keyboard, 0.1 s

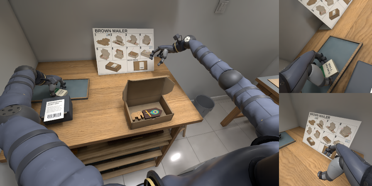R 150 445 757, -48 83 -29, -55 -3 83, 63, tips 15 8 124, 24 86 125, 6 85 125, -10 40 66, -21 39 60. L -395 580 549, 0 100 0, -19 0 -98, 48, tips 15 -12 124, 24 -76 126, 6 -76 125, -10 -40 66, -21 -39 59. Base. Camera 1437, 8 70 71, 99 -11 0

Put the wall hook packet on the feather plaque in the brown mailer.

L> x16 thumb 0 3 0 index 0 -3 0 middle 0 -3 0
